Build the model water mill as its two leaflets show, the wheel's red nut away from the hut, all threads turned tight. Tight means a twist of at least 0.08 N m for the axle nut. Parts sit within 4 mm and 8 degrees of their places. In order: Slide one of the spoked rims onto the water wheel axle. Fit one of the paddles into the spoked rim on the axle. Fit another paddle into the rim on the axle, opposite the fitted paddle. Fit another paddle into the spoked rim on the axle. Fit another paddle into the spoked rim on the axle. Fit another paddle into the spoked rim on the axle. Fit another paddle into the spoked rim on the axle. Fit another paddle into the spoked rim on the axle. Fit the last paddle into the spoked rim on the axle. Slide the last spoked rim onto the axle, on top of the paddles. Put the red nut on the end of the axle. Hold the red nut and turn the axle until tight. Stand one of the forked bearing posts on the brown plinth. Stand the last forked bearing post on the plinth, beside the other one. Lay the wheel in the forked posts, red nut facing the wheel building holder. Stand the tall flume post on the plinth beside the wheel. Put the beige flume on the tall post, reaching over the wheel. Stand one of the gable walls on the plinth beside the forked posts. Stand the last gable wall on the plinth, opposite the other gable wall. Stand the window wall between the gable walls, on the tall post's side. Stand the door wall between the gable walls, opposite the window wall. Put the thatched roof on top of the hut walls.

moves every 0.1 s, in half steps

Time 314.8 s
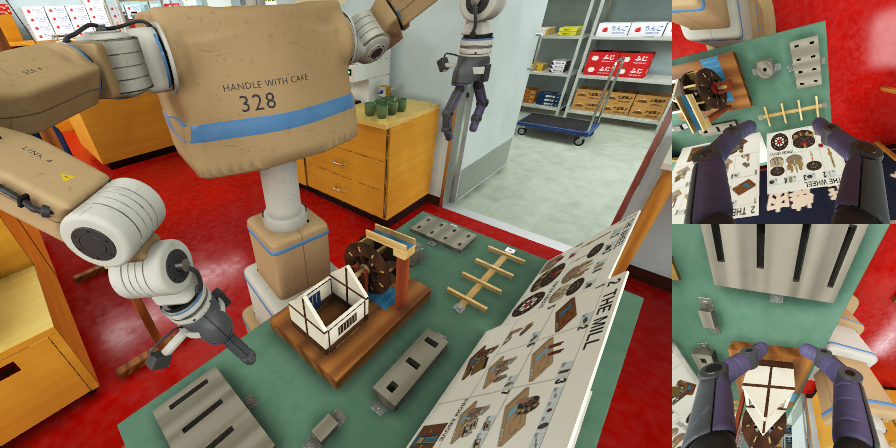C533 R456619337518596522421500561036t500473646i500526647e398520334 L567559433500600500581500559066t500542646i500459646e579476483

B499461570
B499459575
B499457579
B499456579
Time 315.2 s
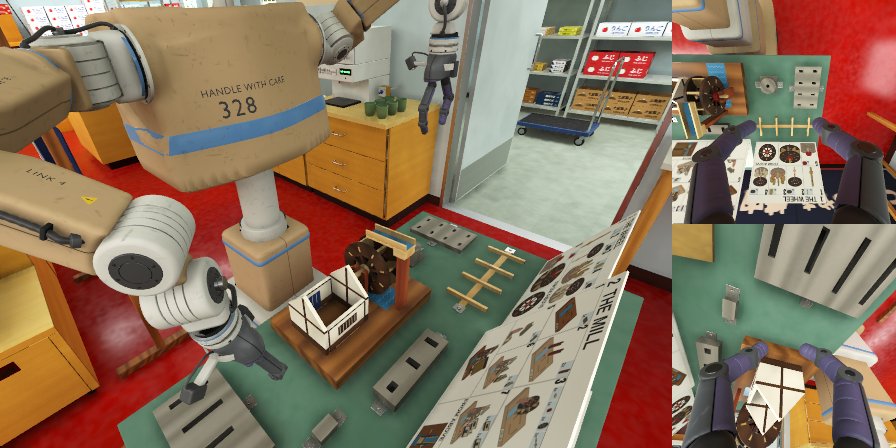C533 R467619329512596526410500543036t500473646i500526647e411520314 L554559446500600500566500575066t500542646i500459646e557476498

B499458576
B499459574
B499463566
B499468558
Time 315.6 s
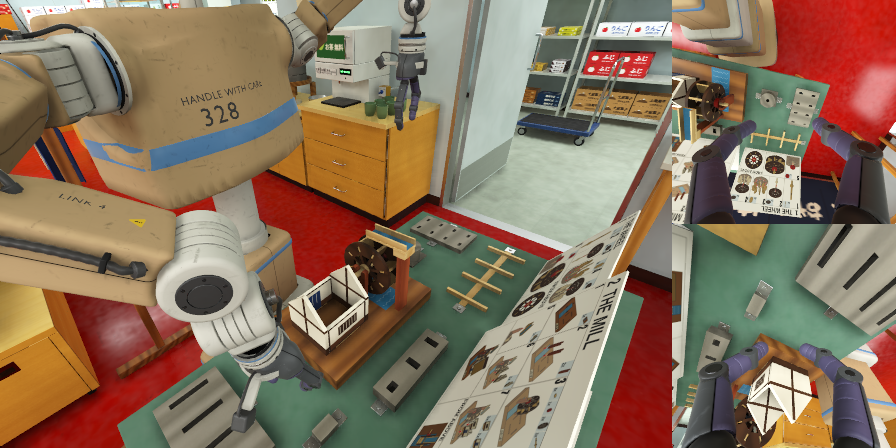C533 R478619323507596528403500524036t500473646i500526647e427520297 L540559456500600500549500587066t500542646i500459646e531476507

B499475546
B499481534
B499489519
hold
